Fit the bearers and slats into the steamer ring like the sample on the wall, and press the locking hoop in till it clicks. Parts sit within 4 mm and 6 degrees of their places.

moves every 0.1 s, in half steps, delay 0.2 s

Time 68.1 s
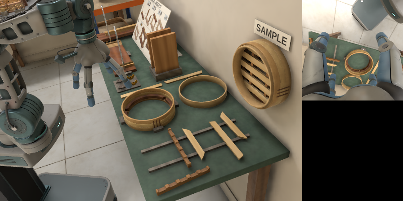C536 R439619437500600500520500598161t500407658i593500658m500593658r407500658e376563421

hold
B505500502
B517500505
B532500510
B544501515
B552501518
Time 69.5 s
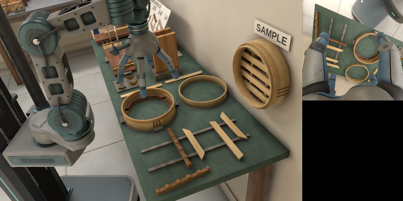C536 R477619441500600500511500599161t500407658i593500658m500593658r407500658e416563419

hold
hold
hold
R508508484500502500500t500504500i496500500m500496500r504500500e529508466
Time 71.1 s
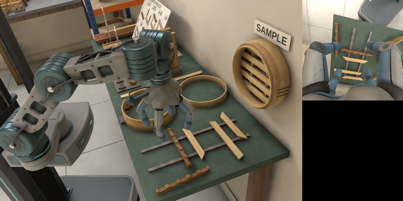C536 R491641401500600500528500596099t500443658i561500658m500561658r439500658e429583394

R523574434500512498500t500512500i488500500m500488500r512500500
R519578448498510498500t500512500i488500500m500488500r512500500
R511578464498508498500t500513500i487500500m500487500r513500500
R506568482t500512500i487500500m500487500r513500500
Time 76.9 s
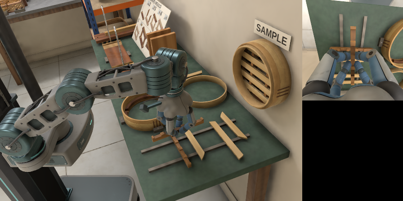C536 R495657417498600507541495591016t500483656i518500657m500518656r483500656e435597397

R452502601508502504500
R452502599508502504500
R452502599508502502500
R451506597508502502500
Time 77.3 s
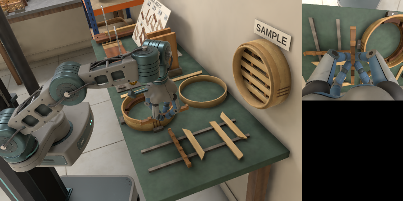C536 R485657438496599512544491590016t500483656i518500657m500518656r483500656e428596406

R455514589506502504500t500517491m501473484
R463522575506502504500m501473484
R475532550504502502500m501473484
R484532528m501473484
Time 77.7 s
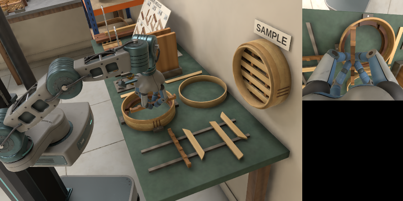C536 R475659458495599516545488588016t500483656i518500657m500518656r483500656e422596415

R494522510m501473484
Rm502473484
R500500500502500500500m502473484
Rm502473483
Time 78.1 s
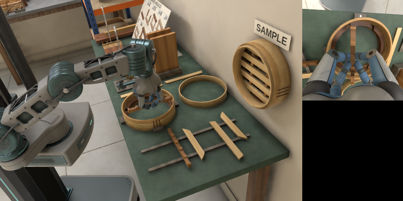C536 R472664463495598518546487588016t500483656i518500657m500518656r483500656e419601419

Rm502473483
Rm502473483
Rm502473483
R500500498m502473483
R496498496m502473483
R494502496m502473483
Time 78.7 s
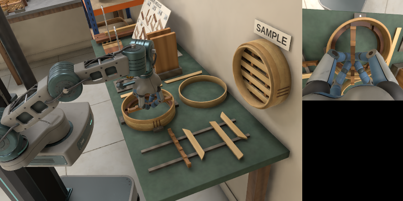C536 R472664463494598518546486588016t500483656i518500657m500518656r483500656e419601419

R496510498502500502500m502473483
R498520500m502473483
R500532498500500500500m502473483
R500536498m502473483
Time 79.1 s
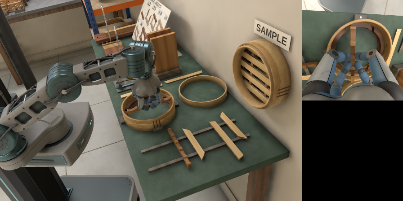C536 R471666463494598519546486588016t500483656i518500657m500518656r483500656e418602419

R502534498m502473483
R502528496m502473483
R500518498m502473483
R500510498m502473483
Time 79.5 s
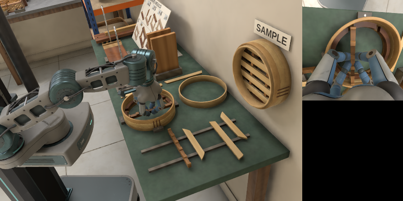C536 R472673462494598519546486588016t500483656i518500657m500518656r483500656e418608420

R502504494m502473483
R502502494496500498500m503473483e506510502
R500506498488500496500m503473483e510526512
R500510504482500494500m503473483
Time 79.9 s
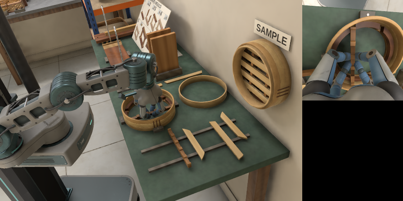C536 R472675461494598519546486588016t500483656i518500657m500518656r483500656e417611420

R498514506480500492500m503473483
R498512506482500494500t501516491i472500482m503473483
R500510506486500496500t501516491m503473483
R498506504492500498500t501516491m503473483
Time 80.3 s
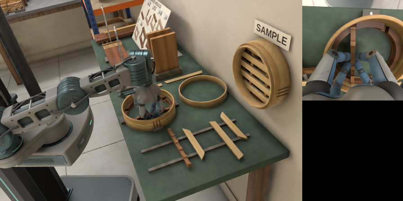C536 R472677462499600506545495589016t500483656i518500657m500518656r483500656e418618424

R498502502496500498500t501516491m503473483
Rt501516491m503473483
Rt501516491m503473483
Rt501516491m503473483
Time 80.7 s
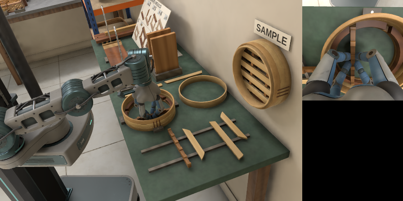C536 R472678462500600501546499589016t500483656i518500656m500518656r483500656e420622426

Rt500508496i485500492m502486493r513500493
Rt500500501i501500500m500501500r501500500
Rt500498500i502500500m500502500r498500500
R500502500t500496500i504500500m500504500r496500500
Rt500490500i509500500m500509500r490500500
Rt500489500i511500500m500511500r489500500
Ri508500500m500508500
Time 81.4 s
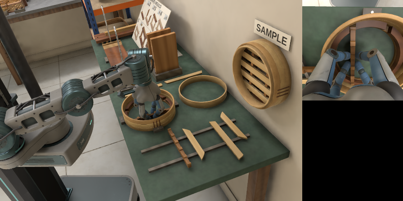C536 R472678462500600501545499589023t500479657i521500657m500521657r479500657e420622426

Rt500497501i503500501m500504501r496500501
R500490500m500500501
R500474500
R502452498500504500500r501500500
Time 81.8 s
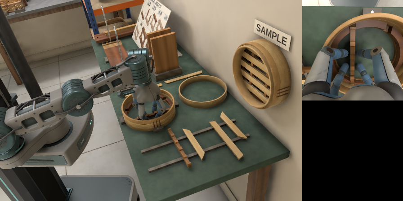C536 R472678462500600501545499589042t500470657i530500657m500530657r470500657e420622426

R504434494500514502500e508432490
R510428482500530502500e508426482
R519436462500550500500e502436474
R529452442500562500500
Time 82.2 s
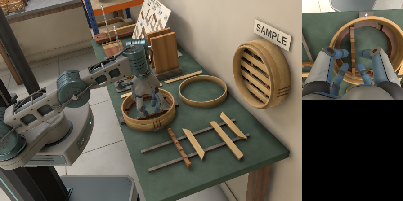C536 R472667461500600501552499586040t500470658i530500658m500529658r470500657e420612425

R537466431500566500500
R539482427498566500500
R541492423498564500500
R541498423500564500500
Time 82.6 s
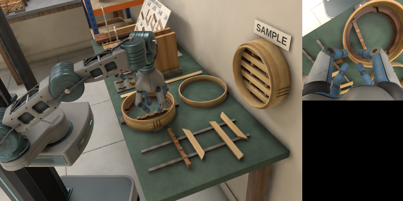C536 R479658449500600501584500554040t500470658i530500658m500529658r470500657e421601419

R541500423500566500500
R541502423498566498500
R541508423498566498500
R539518429500564498500
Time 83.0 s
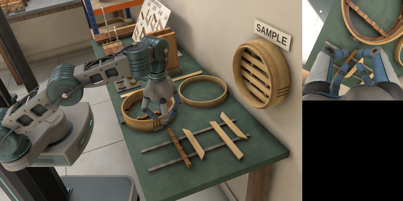C536 R487657432499600501600501509040t500470658i530500658m500529658r470500657e423600411

R535528435500562498500
R525536452498550498500
R516540474498528498500
R506532490500512498500
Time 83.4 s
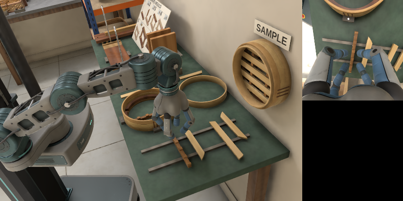C536 R495662418500600501593501463040t500470658i530500658m500529658r470500657e426603405

R502516498
R500504500
hold
hold
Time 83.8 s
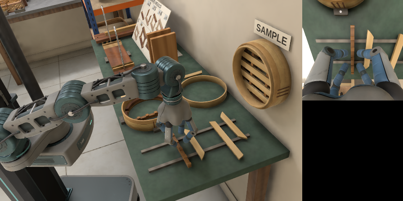C536 R496667416500600500589500454040t500470658i530500658m500529658r470500657e427610404

R500516500
R500534500
R498542500
R498538500
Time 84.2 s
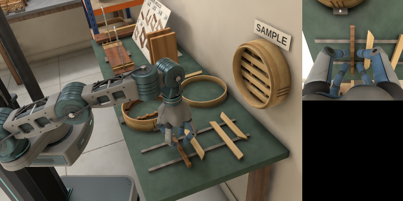C536 R496669415500600500589500455040t500470658i530500658m500529658r470500657e427612404

R500530500
R500520500
R500510500
hold
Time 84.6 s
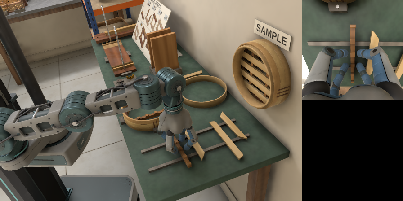C536 R496677415500600500589500455040t500470658i530500658m500529658r470500657e427620405

hold
hold
Rt500506500i494500500m500495500r505500500
hold
Rt500506500i494500500m500495500r505500500
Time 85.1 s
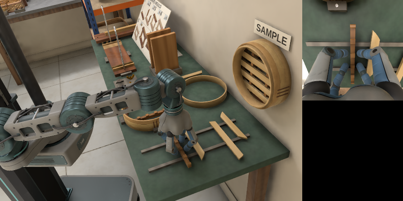C536 R496677415501600500589500455040t500470658i530500658m500529658r470500657e427621405

Rt500506500i494500500m500495500r505500500
Rt500506500i494500500m500495500r505500500
Rt500506500i494500500m500495500r505500500
Rt500502500i497500500m500494500r505500500
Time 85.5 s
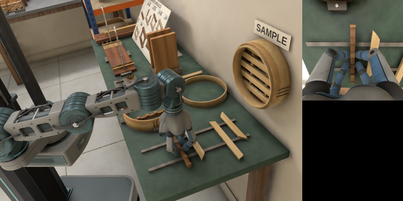C536 R496677415501600500589500455026t500478658i522500658m500523658r476500657e427621405

Ri499500499m500497500r505500500
Rt500506497i492500496m500494497r506500497
Rt500514493i480500490m500483491r516500491
Rt500520489i471500483m500473483r526500484
Rt500521488i469500481m500471482r527500483
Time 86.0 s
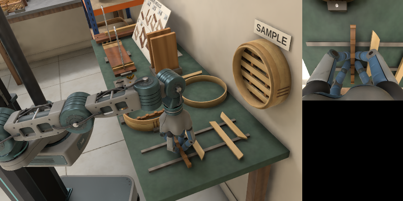C536 R496677415500600500589500455019t500481658i520500658m500519658r481500658e427621405

R500492500
R500478500
R500458502498498500500t500519489i471500482
R498438504498494500500
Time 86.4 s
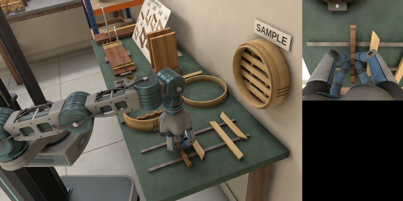C536 R496676415500600500589500455016t500483657i518500657m500518657r483500656e427621405

R490428522498478500500
R475428552494454500500
R463444583492436500500
R458466599490432502500
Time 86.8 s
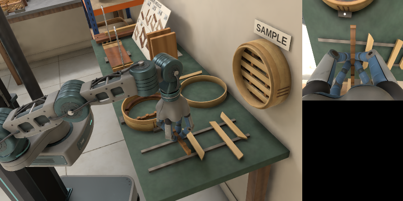C536 R495663419501600499594499465016t500483657i518500657m500518657r483500656e426610405

R454486605490432502500
R452496609490432504500
R450502609490432504500
R452504611490430506500e509486552
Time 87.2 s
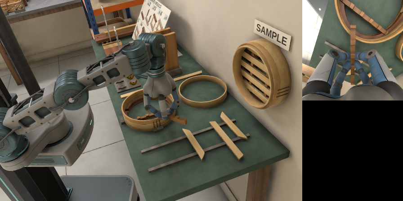C536 R486657439503600492599498514016t500483657i518500657m500518657r483500656e423607416

R452504609490430508500e523476550
R452504607490432508500e523482556
R452510603490436508500e515496560
R457516595490442510500
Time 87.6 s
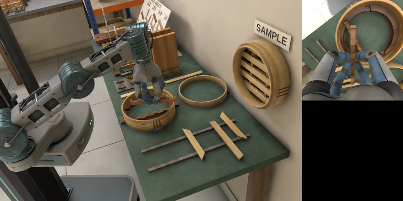C536 R475657462505599486579504561016t500483657i518500657m500518657r483500656e424606427

R469526570492454508500
R481534542496470504500
R488530520498484502500t500519490m501472483
R496514508m501472483
